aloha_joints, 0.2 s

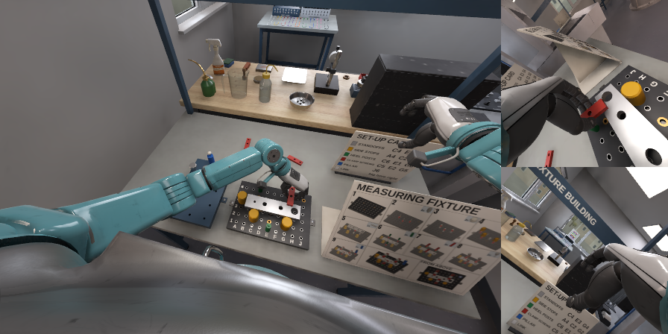R joints 42 63 -39 134 17 -69 62, 502 -269 384, 56 0 -83, 83 0 56, 65, tips 15 6 125, 24 87 125, 7 87 126. L joints 40 6 -54 75 59 -67 -45, 416 -58 95, 1 -1 -100, -1 100 -1, 18, tips 15 -29 124, 24 -62 125, 7 -63 125. Torso joints 471. Base. Head 14 53. Camera 97 18 659, 58 15 -80, 25 -97 0
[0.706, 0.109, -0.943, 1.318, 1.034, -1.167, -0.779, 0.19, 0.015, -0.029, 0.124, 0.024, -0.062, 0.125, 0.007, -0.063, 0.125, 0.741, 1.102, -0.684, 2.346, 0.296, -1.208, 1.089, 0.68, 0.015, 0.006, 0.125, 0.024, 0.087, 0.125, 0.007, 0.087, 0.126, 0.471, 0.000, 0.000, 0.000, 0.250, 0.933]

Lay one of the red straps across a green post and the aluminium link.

[0.697, 0.111, -0.941, 1.320, 1.029, -1.151, -0.778, 0.04, 0.016, -0.037, 0.122, 0.023, -0.058, 0.124, 0.007, -0.059, 0.124, 0.741, 1.103, -0.684, 2.345, 0.296, -1.207, 1.089, 0.69, 0.015, 0.006, 0.125, 0.024, 0.086, 0.125, 0.007, 0.087, 0.126, 0.471, 0.000, 0.000, 0.000, 0.249, 0.933]
